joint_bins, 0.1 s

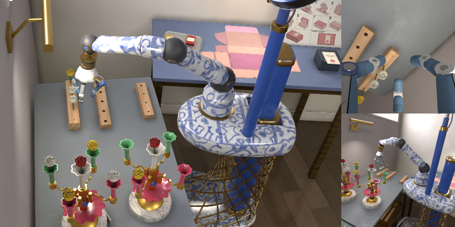R joints -33 47 -52 72 41 72 -39, 637 51 243, 11 5 -99, 93 34 12, 50, tips 0 -33 146, 29 17 147, -29 16 146. Torso joints 582. Base. Camera 465 1489 1489, -10 -73 -68, -99 5 10

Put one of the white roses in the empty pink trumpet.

141 139 129 114 133 134 123 90 128 128 128 128 128 128 128 128 128 128 128 128 128
